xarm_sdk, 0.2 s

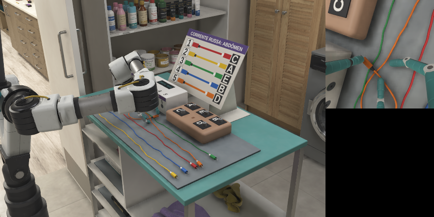R 608 -48 25, 41 -8 -91, -89 20 -42, 52, tips 0 -44 200, 25 14 198, -20 14 198. Base. Camera -175 -1384 832, 49 75 -44, 83 -56 -4
arm.set_servo_cartesian([607.8, -48.0, 24.7, -155.4, 0.4, -102.5])
arm.set_gripper_position(252)
arm.move_thumb(0.0, -43.8, 199.6)
arm.move_index(24.7, 14.5, 198.3)
arm.move_middle(-20.1, 14.1, 197.8)
base.move(0.0, 0.0, 0.0)

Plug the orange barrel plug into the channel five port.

arm.set_servo_cartesian([615.3, -51.4, 0.4, -154.9, 0.2, -102.7])
arm.set_gripper_position(525)
arm.move_thumb(0.0, -43.8, 199.2)
arm.move_index(56.7, 34.5, 201.3)
arm.move_middle(-65.1, 34.0, 199.8)
base.move(0.2, 0.1, 0.0)
